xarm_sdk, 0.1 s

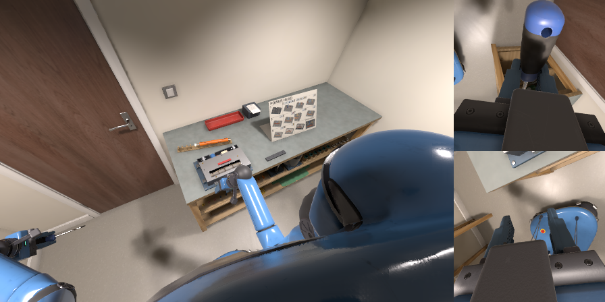R 433 -177 968, 27 31 -91, -19 -91 -37, 52. L 546 559 1007, 35 -17 -92, 93 -5 37, 27. Base. Head -27 52. Camera 97 -34 1763, 55 -28 -79, -45 -89 0
right.set_servo_cartesian([432.8, -177.3, 967.7, -157.8, -10.9, -16.0])
right.set_gripper_position(474)
left.set_servo_cartesian([546.0, 559.2, 1006.8, 158.3, 8.0, 84.0])
left.set_gripper_position(242)
base.move(0.0, 0.0, 0.0)
head.move(-27.0, 51.9)

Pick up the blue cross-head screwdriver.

right.set_servo_cartesian([469.7, -170.9, 1007.0, -154.0, -12.7, -16.3])
left.set_servo_cartesian([576.7, 516.1, 1008.3, 155.7, 4.0, 69.2])
left.set_gripper_position(0)
base.move(-0.2, 0.1, 0.0)
